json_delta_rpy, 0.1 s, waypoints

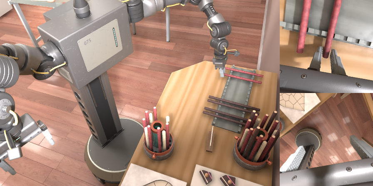R 420 -479 1248, 0 0 -100, 0 -100 0, 110. L 456 561 825, 23 8 -97, 31 -95 0, 21. Base. Camera 901 -459 1813, -53 44 -73, 71 70 -10

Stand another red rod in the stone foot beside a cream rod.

{"right": {"position": {"x": 0.1, "y": -0.4, "z": -0.2}}, "left": {"position": {"x": 0.0, "y": -0.1, "z": 0.6}, "grip": 0.00}, "base": {"forward": 0.6, "left": 0.0, "turn_left": 0.0}}
